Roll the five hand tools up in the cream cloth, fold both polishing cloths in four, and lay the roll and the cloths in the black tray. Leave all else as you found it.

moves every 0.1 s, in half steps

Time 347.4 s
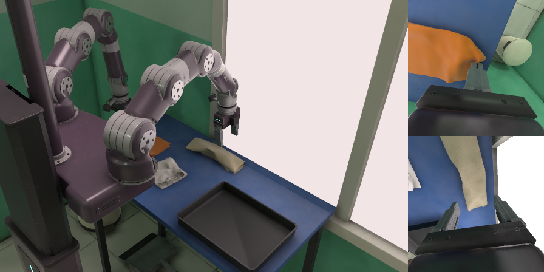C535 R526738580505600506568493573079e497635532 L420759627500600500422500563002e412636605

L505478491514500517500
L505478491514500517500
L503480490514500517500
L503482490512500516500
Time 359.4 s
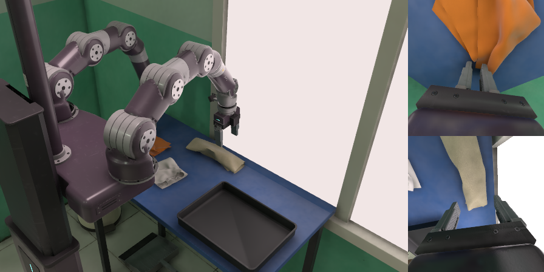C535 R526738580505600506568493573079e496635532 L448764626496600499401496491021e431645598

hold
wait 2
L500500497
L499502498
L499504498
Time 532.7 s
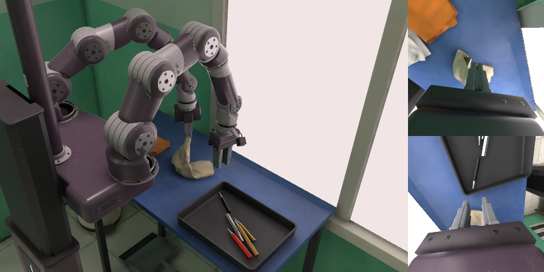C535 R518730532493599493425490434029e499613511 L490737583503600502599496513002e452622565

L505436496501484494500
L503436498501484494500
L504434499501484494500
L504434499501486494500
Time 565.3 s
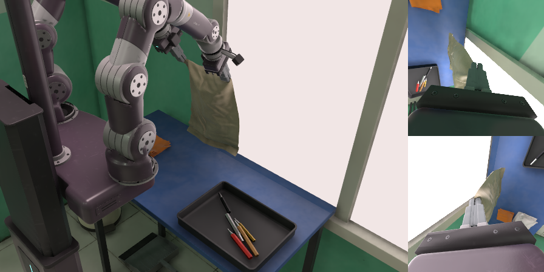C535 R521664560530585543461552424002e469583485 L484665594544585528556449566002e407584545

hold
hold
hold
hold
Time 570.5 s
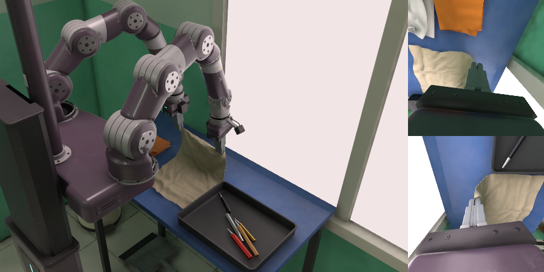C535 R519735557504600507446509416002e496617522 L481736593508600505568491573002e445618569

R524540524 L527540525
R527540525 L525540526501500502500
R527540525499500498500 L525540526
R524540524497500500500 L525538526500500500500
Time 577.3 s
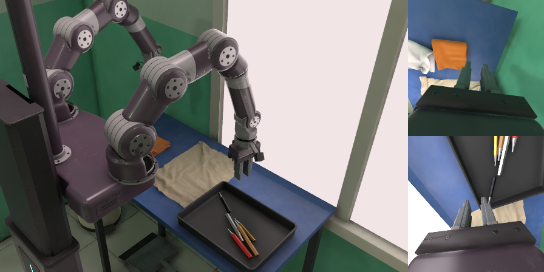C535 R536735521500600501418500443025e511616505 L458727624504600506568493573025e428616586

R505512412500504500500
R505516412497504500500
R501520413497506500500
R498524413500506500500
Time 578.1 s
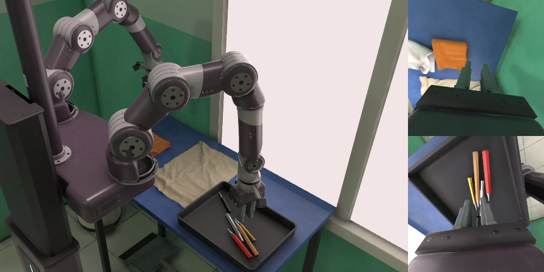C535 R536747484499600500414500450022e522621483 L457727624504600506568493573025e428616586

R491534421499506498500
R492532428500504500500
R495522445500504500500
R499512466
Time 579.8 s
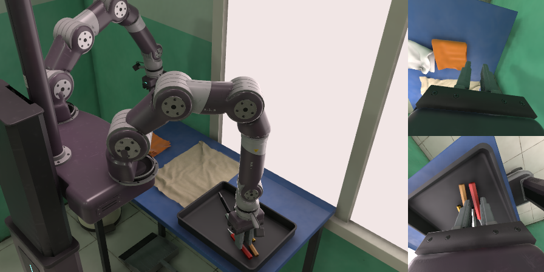C535 R535758470499600500412499453022e526631469 L458727624504600506568493573025e428616586

R498508501
R497508502e494512505 Le501502502
R496510501
R498510501
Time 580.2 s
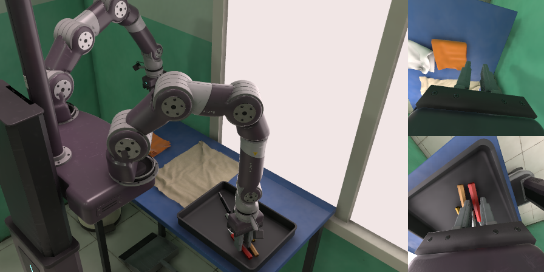C535 R535760470499600500412499453022e526634470 L458727624504600506568493573025e428616586

R497510500
R498508501
R498508501
R498510501
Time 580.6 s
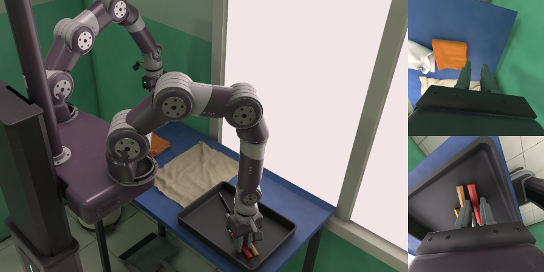C535 R535761470499600500412499453022e526636470 L457727624504600506568493573025e428616586

R500498500
hold
hold
hold
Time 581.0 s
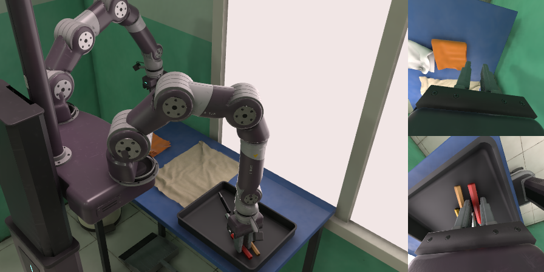C535 R535762470499600500412499453022e526635470 L458727624504600506568493573025e428616586

hold
hold
hold
Re490502500 Le501502502
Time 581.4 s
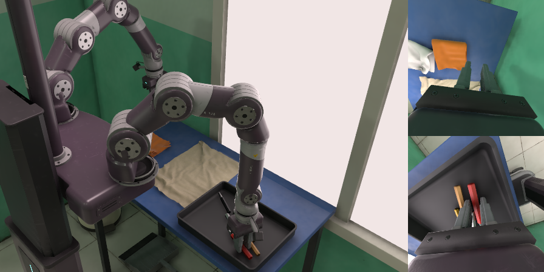C535 R535762470499600500412499453022e526635470 L458727624504600506568493573025e428616586

R497500500
hold
R499500498
R499502498
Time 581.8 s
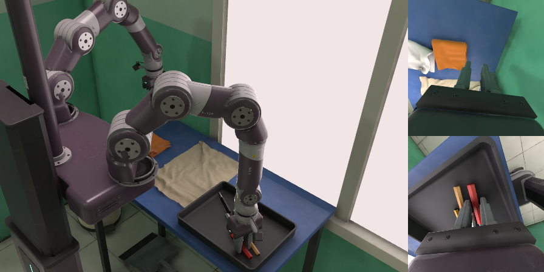C535 R535762470499600500412499453022e525636470 L457727624504600506568493573025e428616586

R498504501
R498502501
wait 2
R497498500500500500488
R499500498
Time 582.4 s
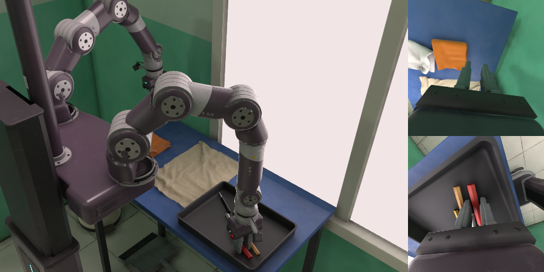C535 R535763470499600500412499453022e525637470 L458727624504600506568493573025e428616586

hold
hold
hold
hold
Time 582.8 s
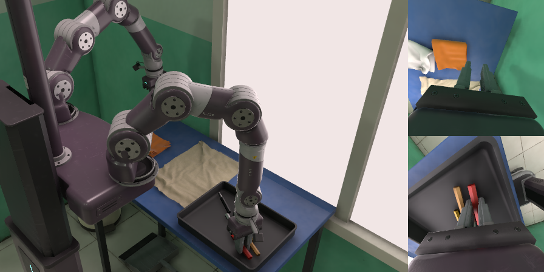C535 R535763470499600500412499453016e525637470 L458727624504600506568493573025e428616586

hold
R498498501500500500494
hold
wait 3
R500484500
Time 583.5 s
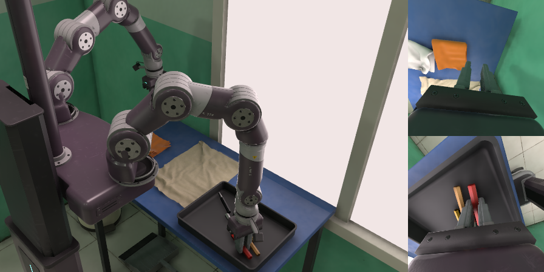C535 R535763471499600500412499453015e525637470 L458727624504600506568493573025e428616586

R500468500
R497448502
R496432508
R490438533500496500500
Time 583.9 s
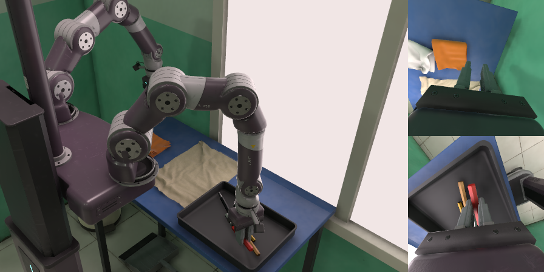C535 R535753471500600500412500453015e522627471 L458727624504600506568493573025e428616586

R484458561500494500500
R482478578500494500500
R480492584501494502500
R478498586501492502500
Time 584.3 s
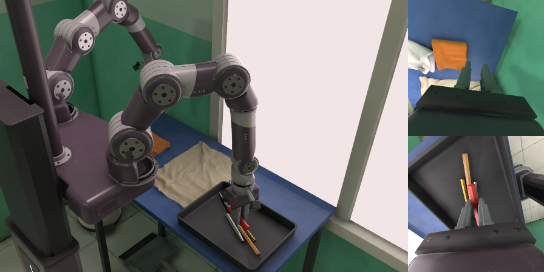C535 R532747487500600499414499449015e517622483 L458727624504600506568493573025e428616586

R480498584500492500500
R481498586502492499500
R479498587503492500500
R479498587503494500500
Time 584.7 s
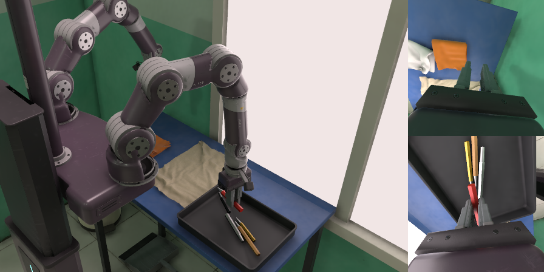C535 R528747505500600499417499444015e512622497 L457727624504600506568493573025e428616586

R481498586503494500500
R481498586501492502500
R481496586500492500500
R479498587502494499500
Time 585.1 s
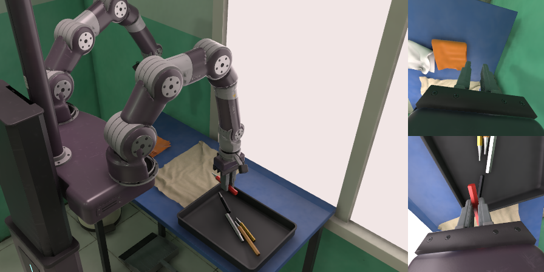C535 R524746524500600499420499440015e506624510 L457727624504600506568493573025e428616586

R479498587503492500500
R480498584503492500500
R481498586503494500500
R481498586502494499500
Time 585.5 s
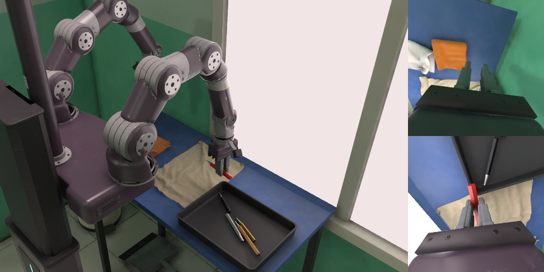C535 R520746543500600499423500436015e500626519 L457727625504600506568493573025e428616586

R483500585502492499500
R485506585501492502500
R487514584501492502500
R491524583503490500500
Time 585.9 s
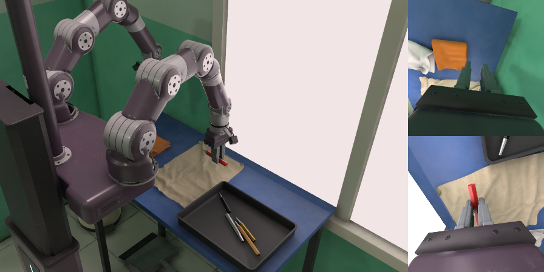C535 R517748561500600499427499431015e496633528 L457727625504600506568493573025e428616586

R495536575502490499500
R498552555502492499500
R498560537
R499550518503498500500
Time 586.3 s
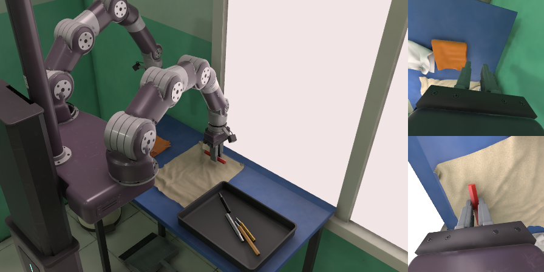C535 R516758574500600499431499427015e494648535 L457727625504600506568493573025e428615586

R500534503
R500518497
R499506498502500499500
R499498498
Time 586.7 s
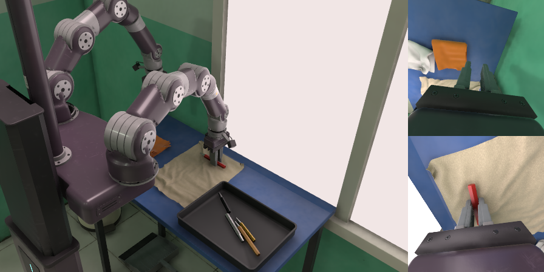C535 R516763575500600500432500427015e494653535 L457727625504600506568493573025e428615586

hold
R500498497500500500510
R500500497500500500508
hold
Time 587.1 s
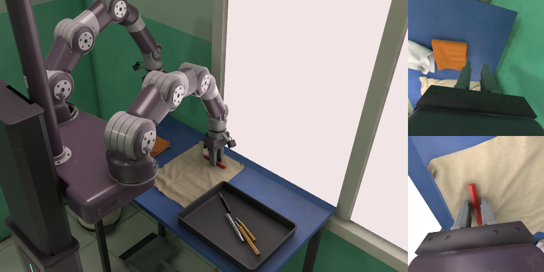C535 R516763575500600500432500427025e494653535 L457727625504600506568493573025e428616586

hold
hold
hold
R499484498
R499468498
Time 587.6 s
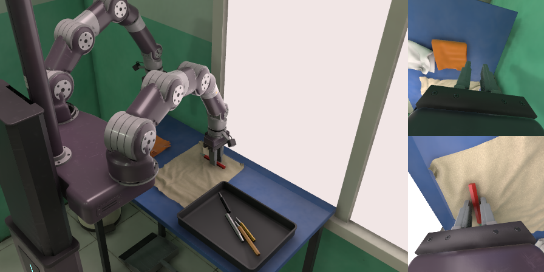C535 R516761575500600500432500427023e494652535 L457727625504600506568493573025e428616586

R499448493
R501434482500500500503
R505442455500504500500
R510460429498508501500
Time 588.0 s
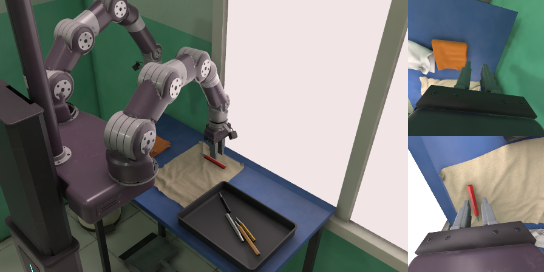C535 R517749569501600501430501428026e494639532 L457727625504600506568493573025e428616586

R512476415498508501500
R514486411498508501500
R513490409498510501500
R514492411498510501500
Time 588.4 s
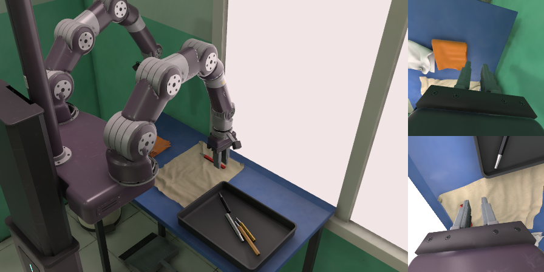C535 R520746550500600500425500433026e498630523 L457727625504600506568493573025e428616586

R517494411500508500500
R521496410500508500500
R524498410498510501500
R525500412497510500500
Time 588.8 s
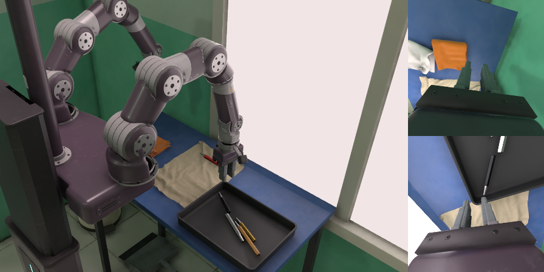C535 R525746531500600501421500438026e504625513 L457727624504600506568493573025e428616586

R525502412497510500500
R525500412500510500500
R522500412500508500500
R525500412497508500500
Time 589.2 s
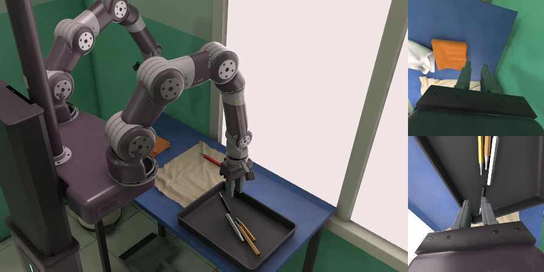C535 R530746513500600501417500444026e511623502 L457727624504600506568493573025e428616586

R525502412497510500500
R525502412499510498500
R525500412499510498500
R525500412499510498500
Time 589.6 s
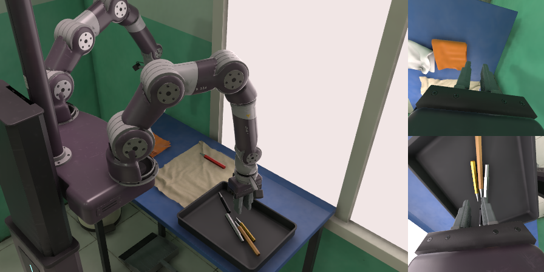C535 R535747496500600501414500449026e517623489 L457727624504600506568493573025e428616586

R525500412498510501500
R523502413498508501500
R523514419499508498500
R521530426499508498500
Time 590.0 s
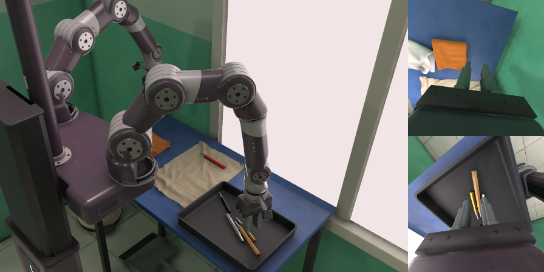C535 R541749476500600501410500456026e521624475 L457727624504600506568493573025e428616586

R513552452
R504566479
R499558493499502498500
R498538497
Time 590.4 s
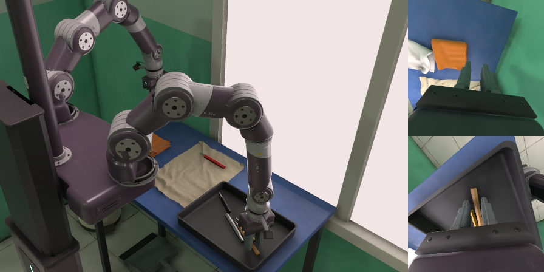C535 R543761472499600501409500458026e526636470 L458727624504600506568493573025e428616586

R497516500499500498500
hold
R497498500
hold
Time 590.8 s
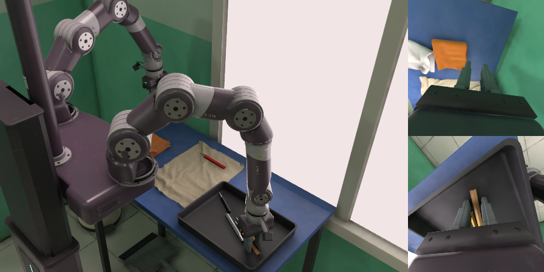C535 R543763472500600500410500457026e526638471 L457727624504600506568493573025e428616586

R497500500500500500487
hold
hold
R499498498500500500497
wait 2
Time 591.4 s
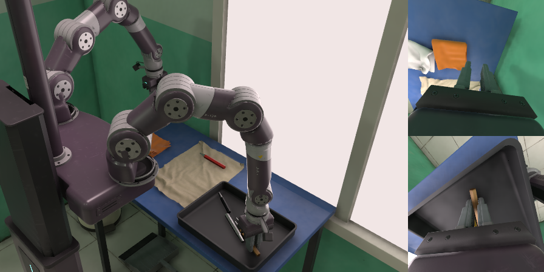C535 R543763472500600500410500457014e526638471 L458727624504600506568493573025e428616586

R498498501500500500493
R498498501500500500493
R497498500500500500493
hold
hold
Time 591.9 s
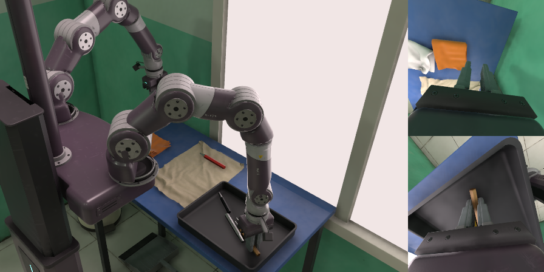C535 R543763472499600500410500457013e526638471 L458727624504600506568493573025e428616586

R499486498
R499470498
R497446502
R493430511
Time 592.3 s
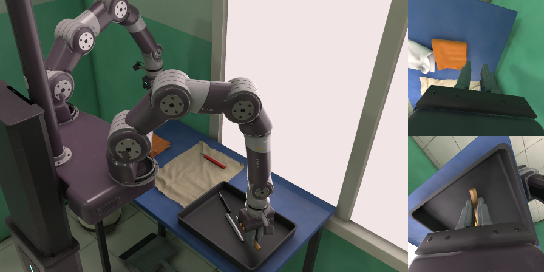C535 R543755472500600500410500457013e524632471 L458727624504600506568493573025e428616586

R487438535500496500500
R477458561500492500500
R472480578500490500500
R470492585501490502500
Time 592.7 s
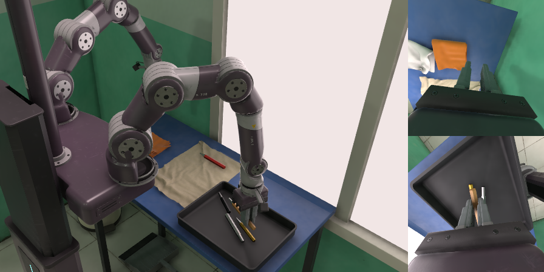C535 R538747486500600499412500452013e519623480 L457727624504600506568493573025e428616586

R468496586501492502500
R468498586503492500500
R468498586503490500500
R467498584502490499500
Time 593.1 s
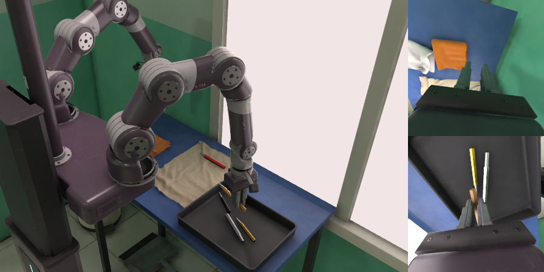C535 R532747504500600500415500447013e515623494 L457727624504600506568493573025e428616586

R468498586500490500500
R468498586501490502500
R468496586503490500500
R470496585503490500500
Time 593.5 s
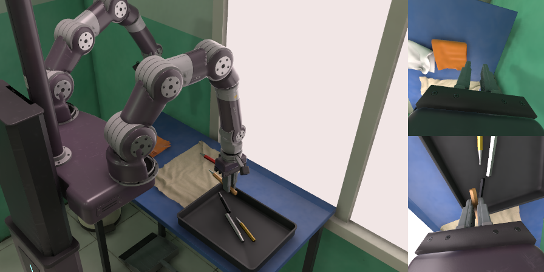C535 R525746522501600499420500441013e508623507 L457727625504600506568493573025e428616586

R470498585503490500500
R468498586501490502500
R469498587500492500500
R471500586502492499500
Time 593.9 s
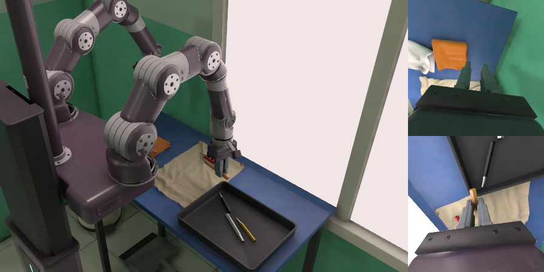C535 R519746541501600499424500435013e501626518 L457727625504600506568493573025e428616586

R473504585503490500500
R475512585503488500500
R484524584503488500500
R490538579503490500500
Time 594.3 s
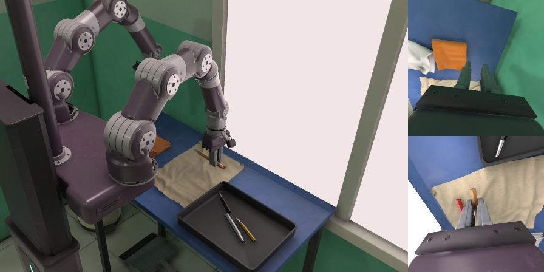C535 R515750559500600499429500429013e495632527 L457727625504600506568493573025e428616586

R494554558503492500500
R497562538502494499500
R498552517
R499534506
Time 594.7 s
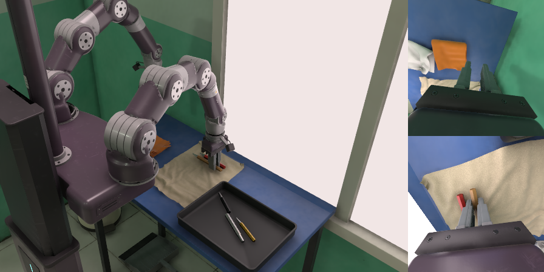C535 R514762566501600499432500427013e495646533 L457727625504600506568493573025e428616586

R499518498
hold
hold
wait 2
R499498498500500500510
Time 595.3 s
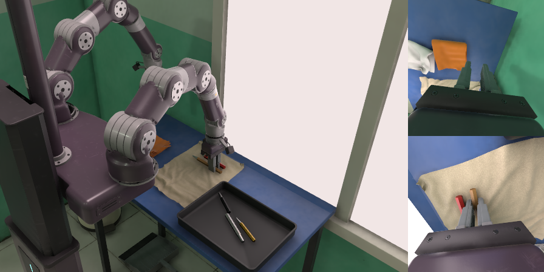C535 R514763566501600500432500427013e495648533 L457727625504600506568493573025e428616586

R499498498500500500506
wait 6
R500498497
hold
hold
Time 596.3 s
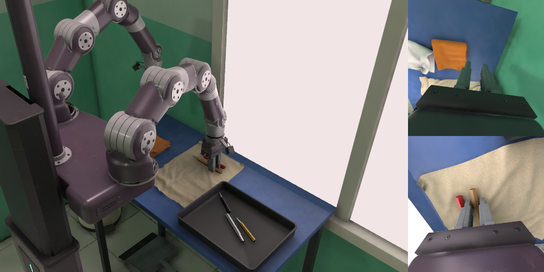C535 R514763566501600500432500427019e495648533 L457727625504600506568493573025e428616586

hold
R500486497
R499472496
R499450493
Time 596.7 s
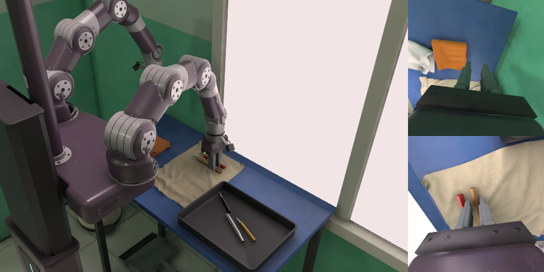C535 R514759566501600500432500427019e495645533 L457727625504600506568493573025e428616586

R500434487500502500503
R500440462501506502500
R502456435501512502500
R504472421498516501500
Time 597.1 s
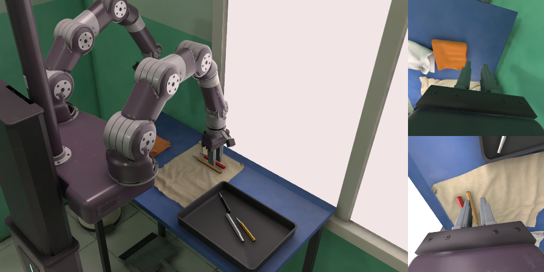C535 R515748556501600501427501431022e495632527 L457727625504600506568493573025e428616586

R505482415498516501500
R509490414498516501500
R512494415498514501500
R515498415498512501500
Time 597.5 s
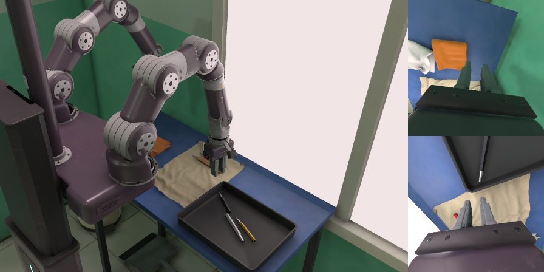C535 R517746538500600501420500440022e499625518 L457727625504600506568493573025e428616586

R519500414500512500500
R520500416500514500500
R520500416498514501500
R520502416497512500500
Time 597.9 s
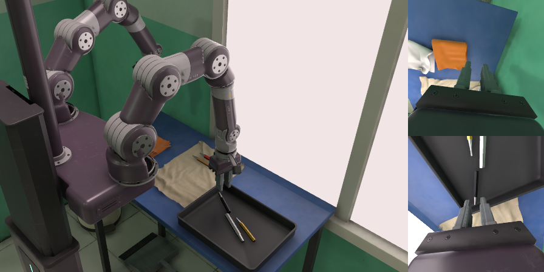C535 R522747520499600501415500448022e505623508 L457727624504600506568493573025e428616586

R520502416499512498500
R520500416499512498500
R520502416500512500500
R519506414498514501500
